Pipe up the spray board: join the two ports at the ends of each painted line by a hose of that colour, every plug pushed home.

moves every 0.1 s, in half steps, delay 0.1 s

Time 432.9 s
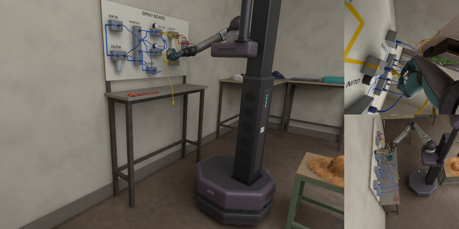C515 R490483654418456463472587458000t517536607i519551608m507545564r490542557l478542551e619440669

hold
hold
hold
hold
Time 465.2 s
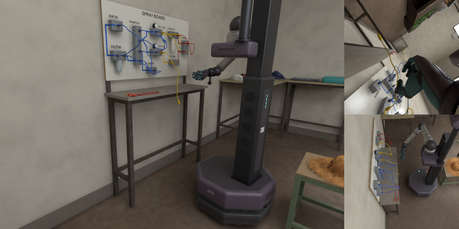C515 R541528654400492501496534406013t518527607i517567608m506544574r490540566l479539560e648454657

R523598439477514453500e491504505
R504598437477514453500
R485596438478514455500
R462590439477514457500
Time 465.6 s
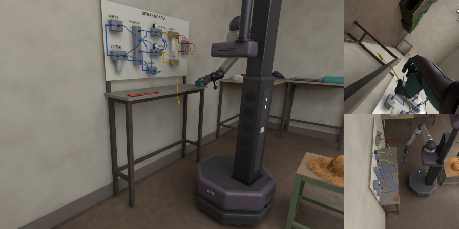C515 R545545645402518509495523403013t518527607i517567608m506544574r490540566l479539560e648454657

R444584443476512460500
R427574447474512462500
R414566453473510465500
R410552461471508470500e394536530
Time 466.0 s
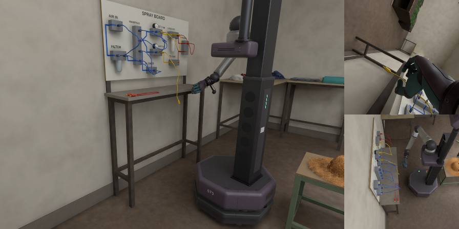C515 R538557637408537511493513401013t518527607i517567608m506544574r490540566l479539560e637460662

R413540469471504476500
R426528477473502482500
R442520484478502486500
R463510490
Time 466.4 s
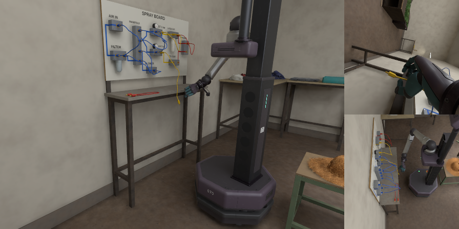C515 R523566632415553506491497400013t518527607i517567608m506544574r490540566l479539560e620465667

R481504494492500496500
hold
hold
hold
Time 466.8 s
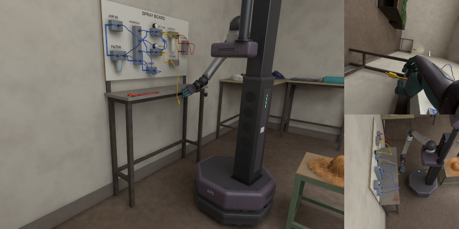C515 R520567631417555504490492401013t518527607i517567608m506544574r490540566l479539560e614466667

hold
R483508493510498503500
R469514490517496507500
R460516488
R464514493
